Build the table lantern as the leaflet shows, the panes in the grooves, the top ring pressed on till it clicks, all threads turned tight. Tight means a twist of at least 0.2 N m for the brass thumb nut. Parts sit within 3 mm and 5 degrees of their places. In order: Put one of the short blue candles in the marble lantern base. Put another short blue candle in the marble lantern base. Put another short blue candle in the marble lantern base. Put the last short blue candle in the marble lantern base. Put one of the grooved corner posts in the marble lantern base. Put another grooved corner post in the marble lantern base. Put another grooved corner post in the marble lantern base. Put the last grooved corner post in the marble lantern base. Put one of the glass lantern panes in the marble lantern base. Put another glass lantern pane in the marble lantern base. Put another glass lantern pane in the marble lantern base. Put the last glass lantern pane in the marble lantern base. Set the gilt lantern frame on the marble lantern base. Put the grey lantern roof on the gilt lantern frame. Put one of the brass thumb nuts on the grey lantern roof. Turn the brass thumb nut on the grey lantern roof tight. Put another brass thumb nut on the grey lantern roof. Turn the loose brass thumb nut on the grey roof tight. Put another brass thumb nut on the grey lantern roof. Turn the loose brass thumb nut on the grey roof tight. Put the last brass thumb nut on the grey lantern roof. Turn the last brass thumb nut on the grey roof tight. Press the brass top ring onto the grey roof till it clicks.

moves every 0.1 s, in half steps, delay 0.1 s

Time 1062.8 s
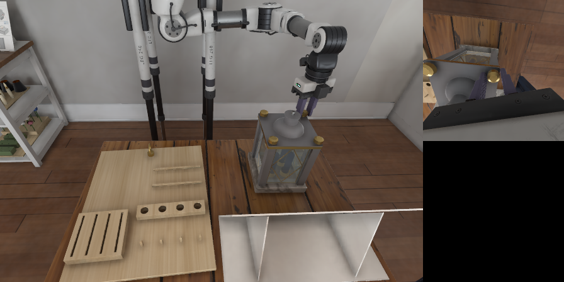C542 R574609402500600498593500537033e553559491

R501500502501472502500
R501500502501426502500e501502497
R500500500500390500500
R500500500500376500500
R500500500500374500500
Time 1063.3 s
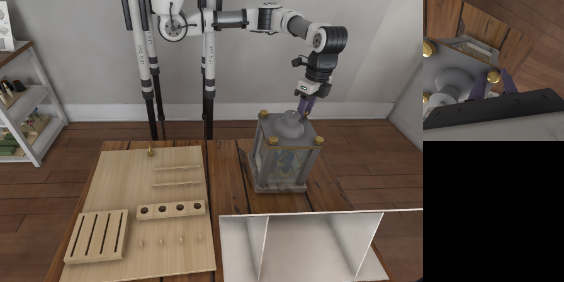C542 R574609402500600499569501572033e553559491

R500500500500372500500
R500500500500374500500
R500500500500374500500
R500500500498374501500
R499500498498374501500
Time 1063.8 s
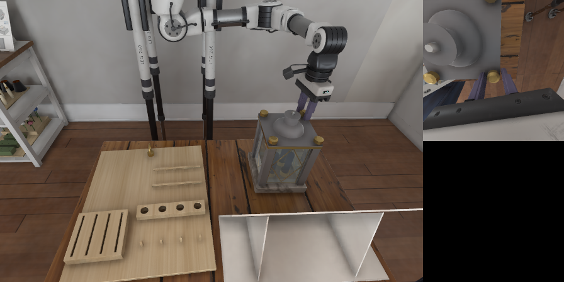C542 R574609402500600499466501594033e553557491

R500500500500374500500
R500500500500374500500
R500500500500374500500
R500500500500374500500
R500498500500374500500e499492498
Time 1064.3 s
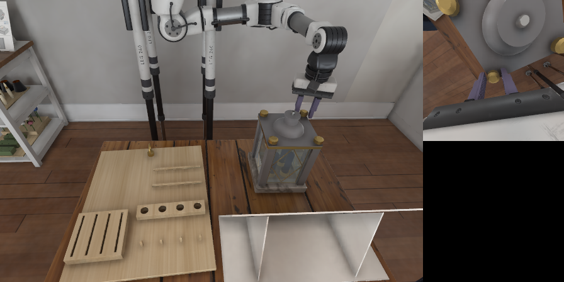C542 R574609402500600499401500512033e552554491

R500500500499374498500
R500500500499374498500
R500500500500374500500
R500500500498374501500
R500500500498374501500
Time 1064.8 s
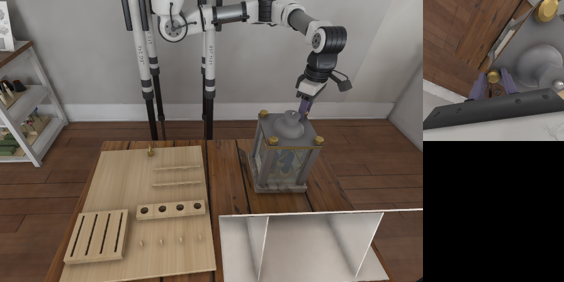C542 R574609402500600499445500417033e552551491

R500500500500374500500
R500500500500374500500
R499500498500374500500
R500500500500374500500
R500498500500374500500e497488499
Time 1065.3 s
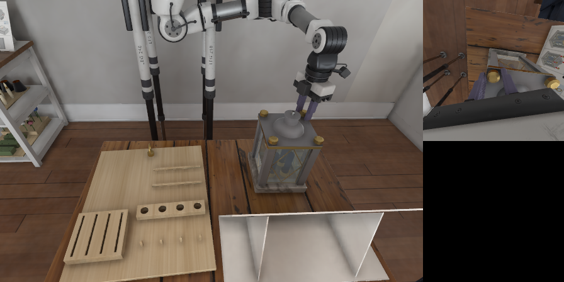C542 R574609402500600499550499413033e551547491

R500498500500374500500
R500500500498400501467
R500500500500448500500
R500500500500484500500
hold
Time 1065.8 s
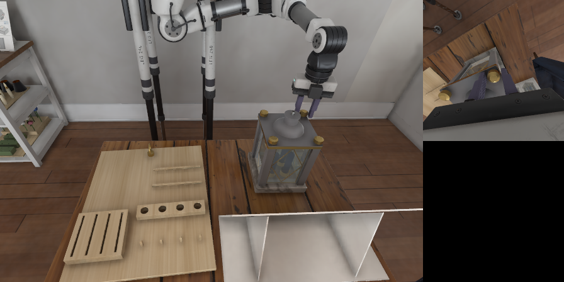C542 R574609402500600499599500484033e550543490

hold
hold
R500500500500528500500
R500500500500574500500
R500500500500610500500
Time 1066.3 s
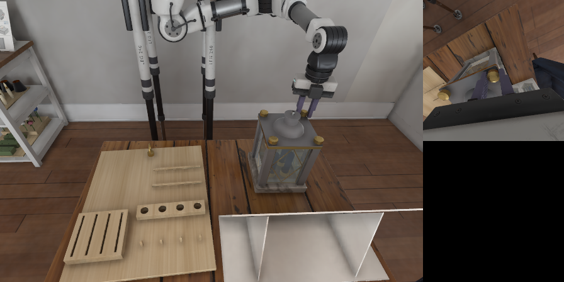C542 R574609402500600499598499479025e550544490

R500500500500624500500
R500500500500626500500
R500500500502626499500
R500500500502626499500
R502500499500626500500
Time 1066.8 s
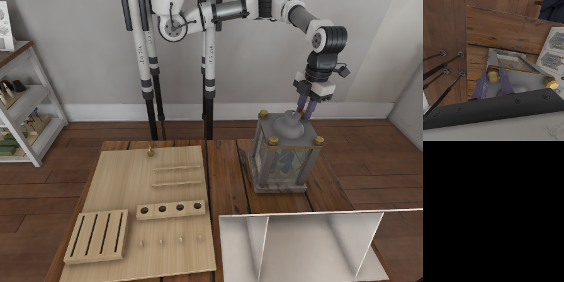C542 R574609402500600499532499405025e551548491

R502500499500626500500e504522500
R502500499500626500500
R502500499500626500500
R502500499500626500500
R501500497500626500500
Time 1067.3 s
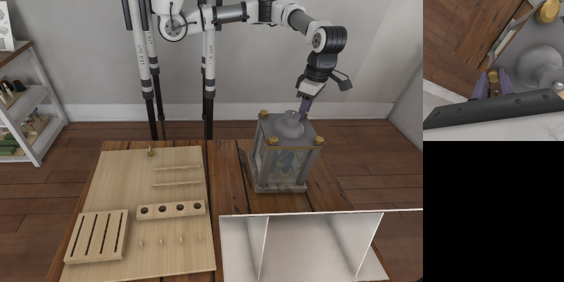C542 R574609403500600499430499429025e552552491

R501500497500626500500
R501500497500626500500
R501500497500626500500
R501500497499626498500
R499500498499628498500e502514499
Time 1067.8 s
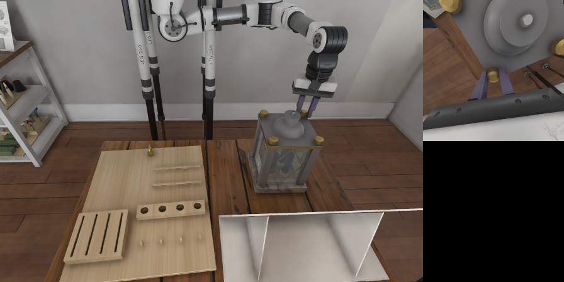C542 R574609403500600499405500531025e553555491

R499500498500628500500
R499500498500626500500
R499502498500626500500
R497502499500626500500
R497502499502626499500
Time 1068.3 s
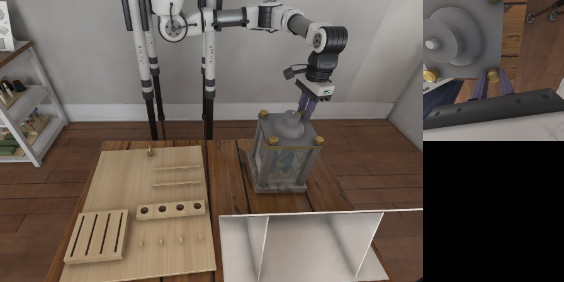C542 R574609402500600499485501599025e553557491

R497500499502626499500
R498500501500626500500
R498500501500626500500e502516499
R498500501502600499500
R498500501502554499500
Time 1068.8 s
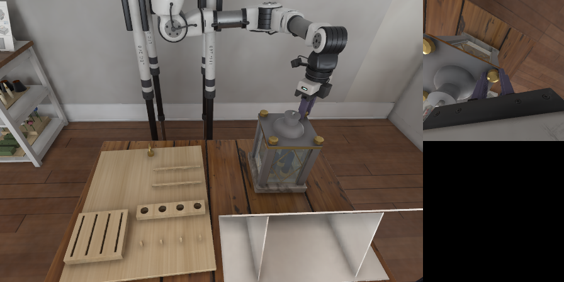C542 R574609402500600498581501558025e553559491

hold
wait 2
R498500501500500500510
R498500501500500500508
hold
hold
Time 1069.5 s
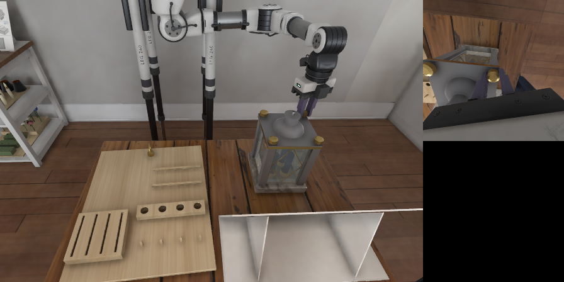C542 R574609402500600498593500537025e553560491

hold
hold
R501500502500474500500
R500500500500428500500
R500500500500392500500
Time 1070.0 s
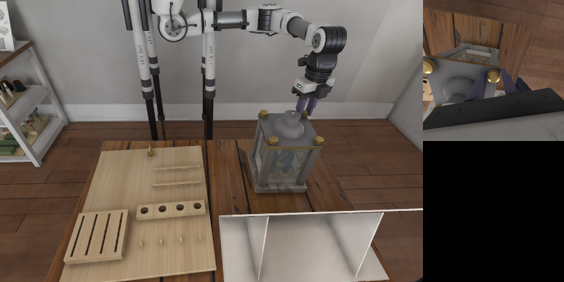C542 R574609402500600499588500548033e553560491

R500500500500380500500
R500500500500378500500
R500500500498378501500
R500500500498378501500
R500500500498378501500
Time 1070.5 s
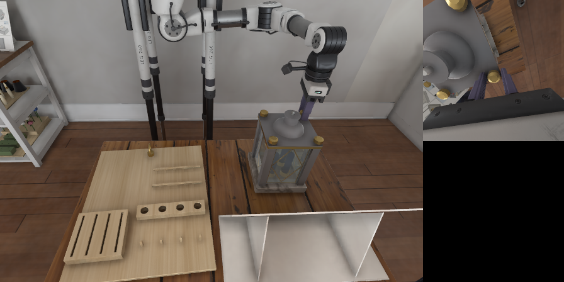C542 R574609402500600499503501600033e553558491

R500500500500378500500
R500500500500378500500
R500500500500378500500
R500500500498378501500
R500500500498378501500
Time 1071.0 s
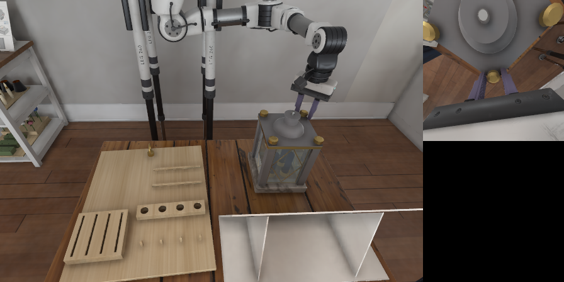C542 R574609402500600499414501550033e553556491

R500500500500378500500
R500500500500378500500
R500500500500380500500
R500500500500380500500
R500500500500378500500
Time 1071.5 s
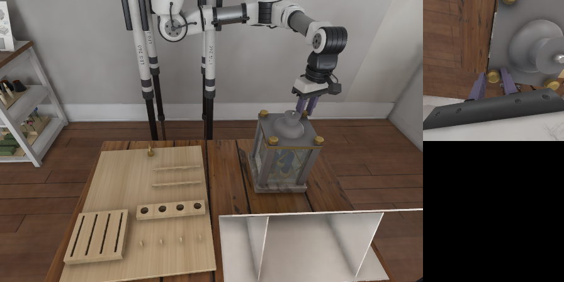C542 R574609402500600499414500449033e552553491

R499500498499378498500
R500500500499378498500
R500500500500378500500
R500500500498378501500
R499500498498378501500
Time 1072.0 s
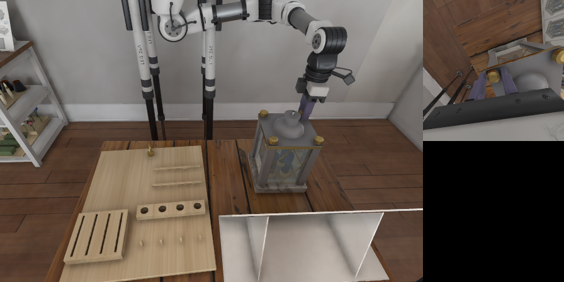C542 R574609402500600499504499400033e552549491

R500500500500378500500e497490499
R500500500500404500467
R500500500500450500500
hold
R500500500500498500500
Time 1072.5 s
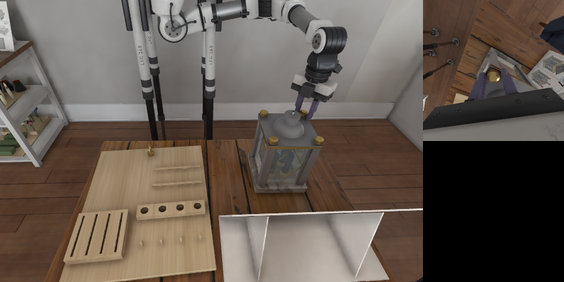C542 R574609402500600499571499430031e551547491

hold
hold
R500500500500524500500
R500500500500568500500
R500500500500600500500
